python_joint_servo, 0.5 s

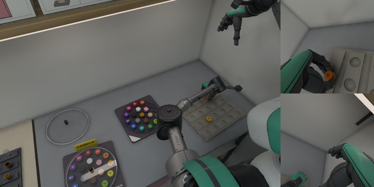R joints 104 22 -42 80 51 -114 36, 570 -133 423, 0 0 -100, 100 0 0, 96, tips 15 -12 123, 21 106 124, 4 106 125, -13 107 122, -28 104 102. L joints 85 1 -88 69 48 -61 52, 571 -155 32, 0 1 -100, -91 42 0, 19, tips 15 -30 124, 24 -63 125, 6 -64 125, -10 -41 63, -21 -39 57. Torso joints 225. Base. Camera -14 377 821, 66 -14 -73, -24 -97 -3
right.servo_j([1.807, 0.381, -0.728, 1.392, 0.894, -1.992, 0.636])
right.gripper.move(0.096)
right.move_thumb(0.015, -0.012, 0.123)
right.move_index(0.021, 0.106, 0.124)
right.move_middle(0.004, 0.106, 0.125)
right.move_ring(-0.013, 0.107, 0.122)
right.move_little(-0.028, 0.104, 0.102)
left.servo_j([1.481, 0.013, -1.543, 1.208, 0.844, -1.073, 0.905])
left.gripper.move(0.019)
left.move_thumb(0.015, -0.030, 0.124)
left.move_index(0.024, -0.063, 0.125)
left.move_middle(0.006, -0.064, 0.125)
left.move_ring(-0.010, -0.041, 0.063)
left.move_little(-0.021, -0.039, 0.057)
torso.move(0.225)
base.move(0.000, 0.000, 0.000)

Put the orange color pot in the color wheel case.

right.servo_j([1.808, 0.380, -0.728, 1.393, 0.894, -1.993, 0.637])
left.servo_j([1.550, 0.233, -1.505, 1.420, 0.931, -1.119, 0.854])
left.gripper.move(0.004)
left.move_thumb(0.016, -0.041, 0.121)
left.move_index(0.023, -0.055, 0.123)
left.move_middle(0.006, -0.058, 0.123)
left.move_ring(-0.010, -0.041, 0.059)
left.move_little(-0.021, -0.040, 0.053)
